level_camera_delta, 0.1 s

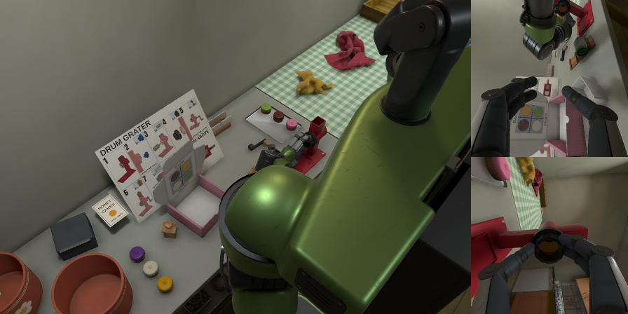R 274 1111 999, 69 -1 72, -1 -100 0, 38, tips 0 -30 144, 12 22 146, -12 27 147. L 65 1063 666, -1 18 98, 23 96 -18, 38, tips 0 28 146, 12 -27 146, -12 -27 147. Base. Camera 1232, 1 77 64, 100 -1 0

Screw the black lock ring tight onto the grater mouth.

R504500497502501502502t500498500i500502500m500502500 L501500500500500500499t500499499i500500500m500500500 B500500500
